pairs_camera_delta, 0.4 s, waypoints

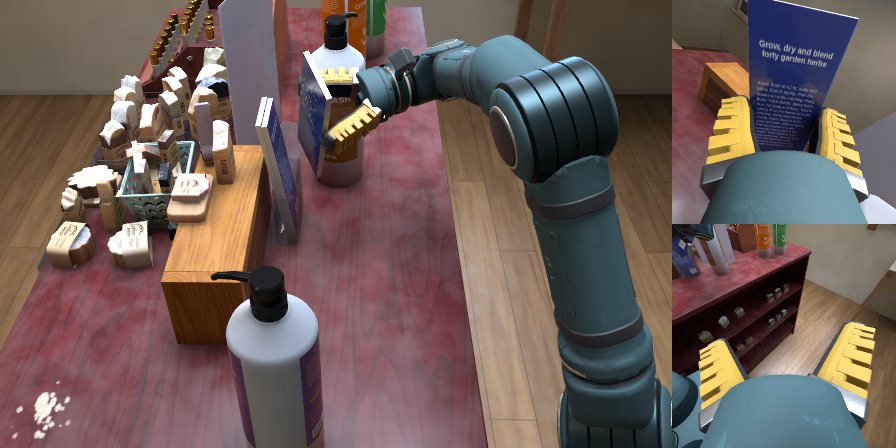R 648 -111 801, -57 -21 79, 72 -59 36, 87. L -23 -146 900, -91 34 -23, -40 -85 33, 63. Camera 700, -2 -75 -66

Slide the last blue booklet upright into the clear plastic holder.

R: position x=+0 y=+0 z=+0 | L: position x=-28 y=-16 z=+15 rotation rx=-19.4 ry=+15.4 rz=+13.5 grip=-9
